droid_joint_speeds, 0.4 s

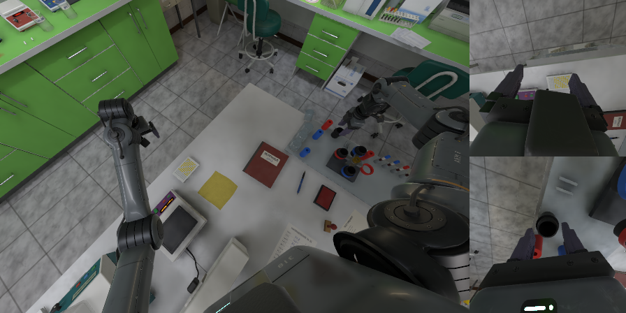R joints 33 78 -57 49 -66 7 8, 300 -753 83, 0 0 -100, -77 64 0, 54. L joints 45 -4 -15 67 0 -105 15, 662 145 228, 14 10 -99, 4 -99 -10, 94. Torso joints 467. Camera 208 -28 814, 31 -18 -93, -50 -86 0

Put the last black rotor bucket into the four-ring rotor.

[0.00, -0.11, -0.03, -0.16, 0.05, 0.01, -0.07, 0.66, 0.00, 0.00, 0.00, 0.00, 0.00, 0.00, 0.00, 0.00, 0.000]
